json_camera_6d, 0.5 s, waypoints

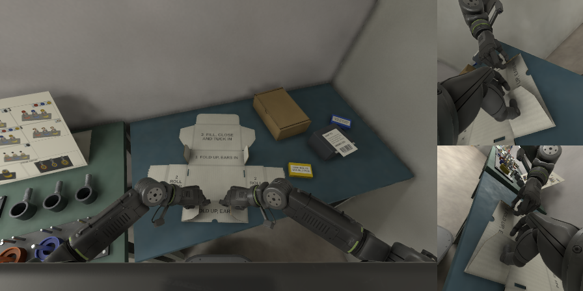R 44 213 671, -14 53 84, -97 -23 -1, 12, tips 14 22 91, 14 56 92, 5 36 62, -8 35 54, -18 34 49. L -70 211 674, 14 53 83, -98 21 2, 12, tips 14 -22 91, 14 -56 91, 5 -37 62, -8 -34 53, -18 -33 48. Base. Head 0 56. Camera 704, 0 -56 -83
{"right": {"position": [0.044, 0.213, 0.671], "rotation": [-0.188, 0.814, -0.550, -0.972, -0.233, -0.013], "gripper": 0.012, "thumb": [0.014, 0.022, 0.091], "index": [0.014, 0.056, 0.092], "middle": [0.005, 0.036, 0.062], "ring": [-0.008, 0.035, 0.054], "little": [-0.018, 0.034, 0.049]}, "left": {"position": [-0.070, 0.211, 0.674], "rotation": [0.161, 0.820, -0.550, -0.978, 0.208, 0.025], "gripper": 0.012, "thumb": [0.014, -0.022, 0.091], "index": [0.014, -0.056, 0.091], "middle": [0.005, -0.037, 0.062], "ring": [-0.008, -0.034, 0.053], "little": [-0.018, -0.033, 0.048]}, "base": [0.000, 0.000, 0.000], "head": [-0.002, 0.978]}

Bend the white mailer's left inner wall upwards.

{"right": {"position": [0.071, 0.167, 0.635], "rotation": [-0.188, 0.816, -0.547, -0.975, -0.224, 0.002], "gripper": 0.027, "thumb": [0.013, 0.010, 0.091], "index": [0.013, 0.068, 0.092], "middle": [0.005, 0.036, 0.062], "ring": [-0.008, 0.034, 0.055], "little": [-0.018, 0.033, 0.050]}, "left": {"position": [-0.125, 0.164, 0.639], "rotation": [0.161, 0.820, -0.550, -0.978, 0.209, 0.026], "gripper": 0.027, "thumb": [0.012, -0.011, 0.090], "index": [0.013, -0.067, 0.091], "middle": [0.005, -0.037, 0.063], "ring": [-0.008, -0.033, 0.056], "little": [-0.018, -0.033, 0.049]}, "base": [0.000, 0.000, 0.000], "head": [-0.001, 0.978]}
